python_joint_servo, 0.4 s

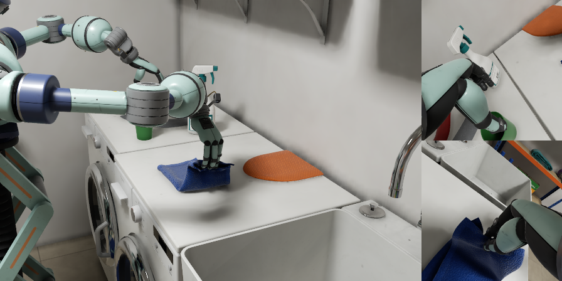R joints 88 28 -97 82 -115 111 -40, 601 -237 94, 0 0 -100, 2 -100 0, 1, tips 15 38 126, 23 53 127, 4 53 126, -13 48 122. L joints 98 52 -94 116 61 -73 67, 561 194 190, 1 0 -100, -100 4 -1, 70, tips 15 -4 124, 21 -89 126, 4 -89 125, -12 -90 121. Torso joints 417. Camera 66 -1330 656, 40 83 -37, 90 -43 2
right.servo_j([1.532, 0.497, -1.687, 1.428, -2.001, 1.930, -0.702])
right.gripper.move(0.001)
right.move_thumb(0.015, 0.038, 0.126)
right.move_index(0.023, 0.053, 0.127)
right.move_middle(0.004, 0.053, 0.126)
right.move_ring(-0.013, 0.048, 0.122)
left.servo_j([1.717, 0.912, -1.646, 2.032, 1.060, -1.272, 1.172])
left.gripper.move(0.070)
left.move_thumb(0.015, -0.004, 0.124)
left.move_index(0.021, -0.089, 0.126)
left.move_middle(0.004, -0.089, 0.125)
left.move_ring(-0.012, -0.090, 0.121)
torso.move(0.417)

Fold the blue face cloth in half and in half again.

right.servo_j([1.613, 0.373, -1.803, 1.378, -1.881, 1.910, -0.623])
right.gripper.move(0.000)
right.move_thumb(0.018, 0.072, 0.110)
right.move_index(0.019, 0.033, 0.117)
right.move_middle(0.005, 0.042, 0.120)
right.move_ring(-0.013, 0.047, 0.122)
left.servo_j([1.715, 0.913, -1.647, 2.032, 1.058, -1.270, 1.172])
left.move_index(0.021, -0.088, 0.126)
left.move_middle(0.004, -0.088, 0.125)
torso.move(0.418)
